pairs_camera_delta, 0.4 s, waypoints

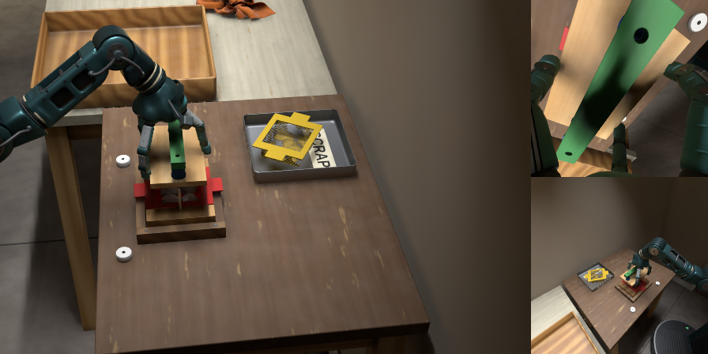R -196 -50 1492, -2 77 64, -99 7 -12, 125, tips 0 -82 152, 57 33 154, -55 32 154. Base. Camera 1061, 2 -77 -64

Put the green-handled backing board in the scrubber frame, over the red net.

position x=+0 y=+5 z=+4 rotation rx=+0.1 ry=-0.1 rz=-0.2 grip=-16 thumb thumb_x=-1 thumb_y=+27 thumb_z=+4 index index_x=-1 index_y=-14 index_z=+0 middle middle_x=+7 middle_y=-16 middle_z=+0 | base forward=+0 left=+0 turn_left=+0.0
